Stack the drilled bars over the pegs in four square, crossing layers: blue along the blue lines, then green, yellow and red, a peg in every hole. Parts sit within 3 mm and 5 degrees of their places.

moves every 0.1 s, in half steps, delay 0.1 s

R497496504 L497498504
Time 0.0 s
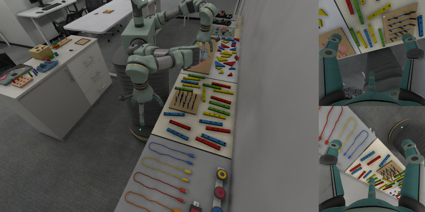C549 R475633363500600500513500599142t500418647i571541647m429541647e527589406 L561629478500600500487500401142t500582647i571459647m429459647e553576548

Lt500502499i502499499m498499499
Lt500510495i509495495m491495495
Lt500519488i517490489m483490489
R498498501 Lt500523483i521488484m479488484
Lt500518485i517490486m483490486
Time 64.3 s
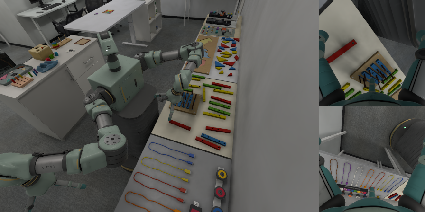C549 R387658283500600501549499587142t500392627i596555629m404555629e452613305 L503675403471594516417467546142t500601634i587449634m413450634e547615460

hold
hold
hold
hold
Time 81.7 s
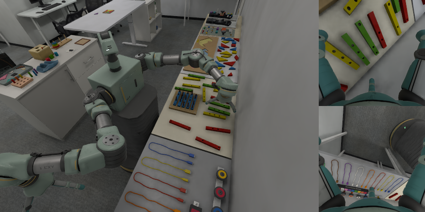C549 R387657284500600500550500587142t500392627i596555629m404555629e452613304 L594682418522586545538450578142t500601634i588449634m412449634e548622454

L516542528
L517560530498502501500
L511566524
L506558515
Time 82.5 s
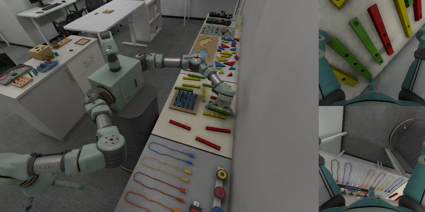C549 R387657284500600500549500587142t500392627i596555629m404555629e452613304 L597698423522587545539450577142t500601634i588449634m412449634e550633457

hold
L497498504
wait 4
L498498501t500489507i493504505m507504505
Lt500485510i490506508m510506508
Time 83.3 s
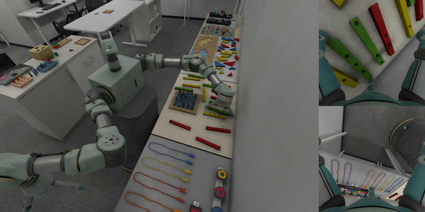C549 R387657284500600500550500587142t500392627i596555629m404555629e452613304 L597698423522587545539450578142t500601634i588449634m412449634e550633457

L497498499t500486509
Lt500489507i490506508m511506508
L497498499t500492503i500499499m500499499
Lt500493502
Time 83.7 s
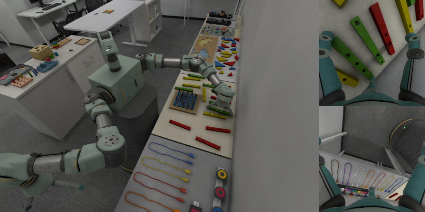C549 R387657284500600500550500587142t500392627i596555629m404555629e452613304 L597698422522587544539450578142t500584646i582455641m419455641e550633457

Lt500504497i491503504m508503504
Lt500503498i486507507m513506507
Lt500499500i483509508m517509508
Li484507508
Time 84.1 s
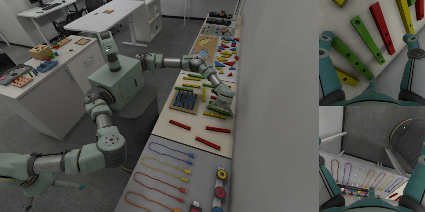C549 R387657284500600500549500587142t500392627i596555629m404555629e452613304 L597698422522587545539450578142t500584644i581457641m419456641e550633457

Lm516506507
Li484504507
hold
hold
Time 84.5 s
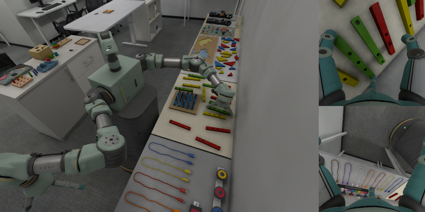C549 R387657284500600500549500587142t500392627i596555629m404555629e452613304 L597698422522587545539450578142t500580646i581459642m420460642e550633457

L497482502
L497466502
L496436505
L489416509
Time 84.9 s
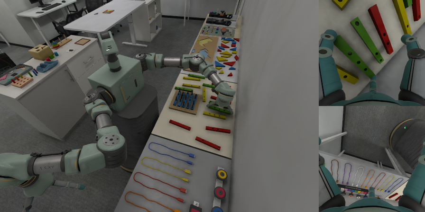C549 R387657284500600500550500587142t500392627i596555629m404555629e452613304 L596693422522587545539450577142t500580646i580459642m420460642e550629457

L469402515
L447406525500498500500
L424426536500496500500
L407448543498494501500
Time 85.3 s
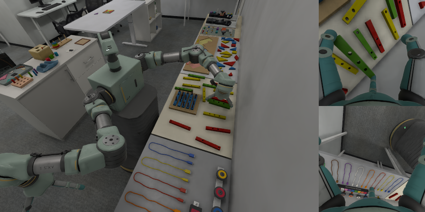C549 R387657284500600500550500587142t500392627i596555629m404555629e452613304 L588677426522587545538450578142t500580646i580459642m420460642e549617465

L397470549498494501500e494462563
L393484551498494501500e494474563
L391496550499494503500e496486558
L391500550499492503500
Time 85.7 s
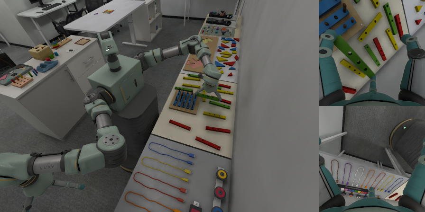C549 R387657284500600500550500587142t500392627i596555629m404555629e452613304 L569673434521587544536451580142t500580646i580459642m420460642e547611477

L390504548499492503500
L391506550498494501500
L399510545498494501500e497504531
L412512540
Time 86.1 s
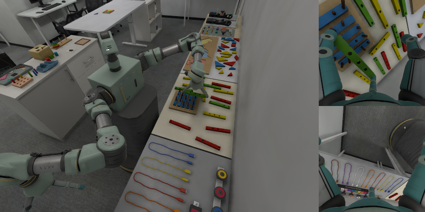C549 R387657284500600500550500587142t500392627i596555629m404555629e452613304 L550674443519588544533452581142t500580646i580459642m420460642e547612486

L434512530499496503500
L456510520
L476506511
hold
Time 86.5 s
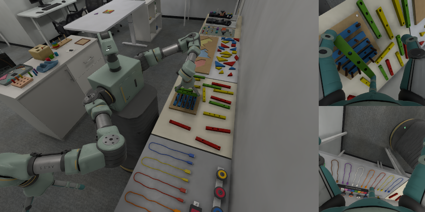C549 R387657284500600500550500587142t500392627i596555629m404555629e452613304 L540676447518588544532452582142t500580646i580459642m420460642e547613488

hold
hold
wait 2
L500508504498498501500
L501516506497498502500
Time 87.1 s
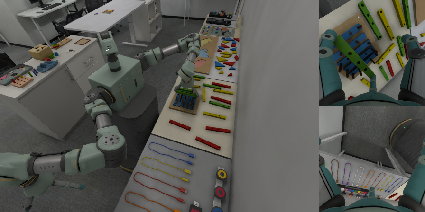C549 R387657284500600500549500587142t500392627i596555629m404555629e452613304 L540677447517588544532452582142t500580646i580459642m420460642e547614488

L501522506497498502500
L500522504
L499522503
L498524501
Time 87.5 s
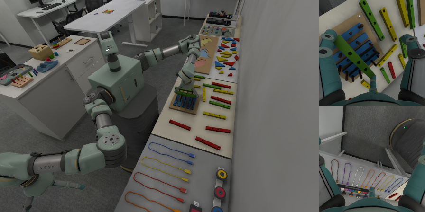C549 R387657284500600500550500587142t500392627i596555629m404555629e452613304 L540681447516589543531454583142t500580646i580459642m420460642e548617489

L498534501
L498544501
L499544503
L499534503
